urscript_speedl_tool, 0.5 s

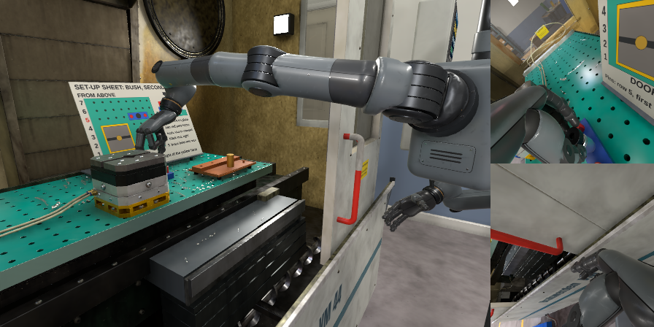R 497 376 827, -57 8 -82, -65 56 50, 96, tips 17 -13 122, 29 106 123, 6 107 125, -18 107 121. L -274 186 830, 0 100 0, 65 0 76, 26, tips 17 -25 124, 25 -68 124, 6 -67 125, -14 -42 56. Base. Camera 1216, 0 25 97, 100 1 0

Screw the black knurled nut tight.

speedl(in_tool([0.000, 0.000, 0.000, 0.00, 0.00, 0.00]), a=5) # right
rq_move(0) # right
set_thumb([0.000, 0.000, 0.000]) # right
set_index([0.000, 0.000, 0.000]) # right
set_middle([0.000, 0.000, 0.000]) # right
set_ring([0.000, 0.000, 0.000]) # right
speedl(in_tool([0.000, 0.001, 0.000, 0.00, 0.00, 0.00]), a=5) # left
rq_move(186) # left
set_thumb([0.000, 0.000, 0.000]) # left
set_index([0.000, 0.000, 0.000]) # left
set_middle([0.000, -0.003, 0.000]) # left
set_ring([0.000, 0.000, 0.000]) # left
set_base([0.000, 0.000, 0.000])
